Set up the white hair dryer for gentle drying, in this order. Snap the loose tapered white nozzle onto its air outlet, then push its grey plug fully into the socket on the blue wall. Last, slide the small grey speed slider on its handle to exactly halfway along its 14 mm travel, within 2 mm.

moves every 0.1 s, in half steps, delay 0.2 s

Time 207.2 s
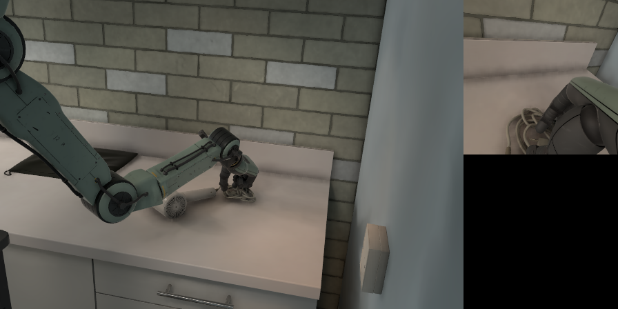C521 R503655582474591533578500562008t520537648i521577649m508552589r487548579e435617482

R503502505500492500500t500501500i500499500m499500500r500500501
R510504517500476500500t500503501i500498501
R512506521500474500500i500499501m500500501
R506510515t500499500i500499500
R500512504t500505499i500495499m500500499r500500499
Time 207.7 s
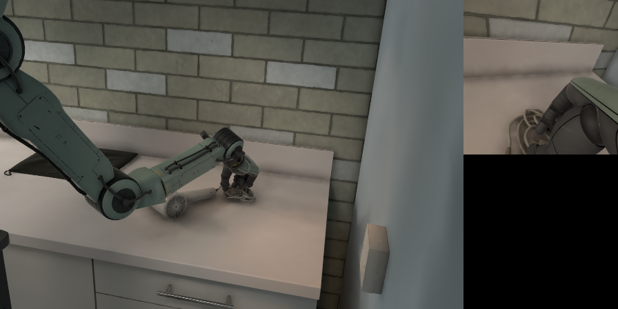C521 R504655584471591531573500569006t520538648i521576650m508552589r487548579e439615484

R497510502t500501500i500498500m500501500r501500500
R497510502t500503499r500500499
Rt500508498i501494498m500500497r500500497
Rt500509498i501492498
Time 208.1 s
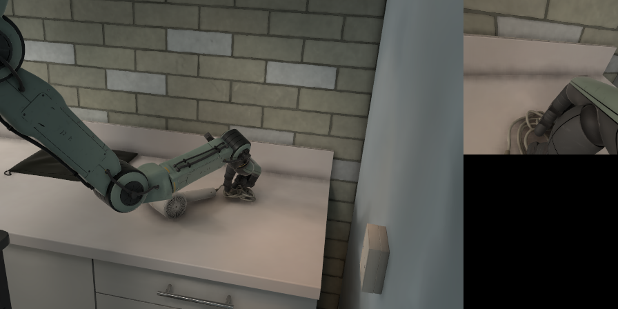C521 R504657586469591529569500572002t520541649i521572650m508553589r487548579e441612486

R500506500t500506499i501495499m500500496r500500496
Rt498492502i499506502m500500502r500500503
Rt498490502
Rt498489502
